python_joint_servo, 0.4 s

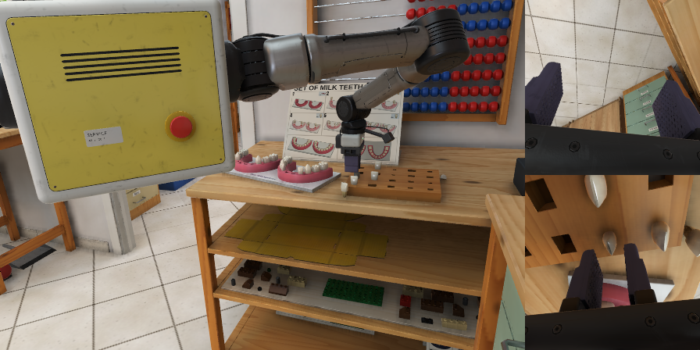R joints 71 110 -102 115 83 -61 -40, 228 -594 844, 0 0 -100, -73 68 0, 26. L joints 108 20 -86 102 109 -96 84, 449 15 1140, 0 0 -100, 0 -100 0, 94. Torso joints 295. Base. Camera -672 17 1196, 89 -32 -32, -36 -93 -6
right.servo_j([1.245, 1.917, -1.776, 2.015, 1.446, -1.064, -0.702])
right.gripper.move(0.026)
left.servo_j([1.883, 0.348, -1.496, 1.781, 1.898, -1.683, 1.463])
left.gripper.move(0.094)
torso.move(0.295)
base.move(0.000, 0.000, 0.000)

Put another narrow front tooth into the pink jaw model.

right.servo_j([1.235, 1.906, -1.798, 2.004, 1.437, -1.025, -0.758])
